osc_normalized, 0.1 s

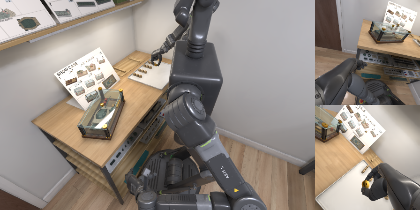R 212 -542 172, 3 -1 -100, 99 -10 3, 10, tips 16 30 124, 16 65 125, 6 45 62, -11 43 56, -22 42 51. L 153 258 55, -21 -72 -66, -97 9 21, 96, tips 15 12 123, 21 -106 124, 4 -106 125, -13 -107 122, -28 -104 102. Base. Camera 43 551 804, 10 -71 -70, -99 -15 1

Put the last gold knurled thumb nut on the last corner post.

[0.070, 0.134, -0.001, 0.002, 0.000, 0.072, 1.00, 0.000, 0.000, 0.000, 0.000, 0.000, 0.000, 0.000, 0.000, 0.000, 0.000, 0.000, 0.000, 0.000, 0.000, 0.000, 0.000, 0.000, 0.000, 0.000, 0.000, 0.000, -1.00, 0.000, 0.000, 0.000, 0.000, 0.000, 0.000, 0.000, 0.000, 0.000, 0.000, 0.000, 0.000, 0.000, 0.000, 0.000, 0.000, 0.000, 0.000]
